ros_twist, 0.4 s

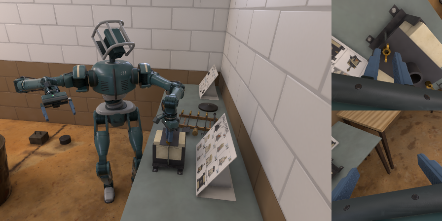R 486 -273 349, 79 30 -54, 36 -93 0, 110. L 595 244 211, -2 0 -100, -99 -13 2, 24. Base. Camera 1485 -29 826, -86 24 -44, 26 97 2

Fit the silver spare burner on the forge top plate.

right_twist: {linear: {x: 0.000, y: 0.000, z: 0.000}, angular: {x: 0.00, y: 0.00, z: 0.00}}
right_gripper: {position: 0.110}
left_twist: {linear: {x: 0.000, y: 0.001, z: 0.061}, angular: {x: 0.00, y: 0.00, z: 0.00}}
left_gripper: {position: 0.024}
cmd_vel: {linear: {x: 0.000, y: 0.000}, angular: {z: 0.000}}
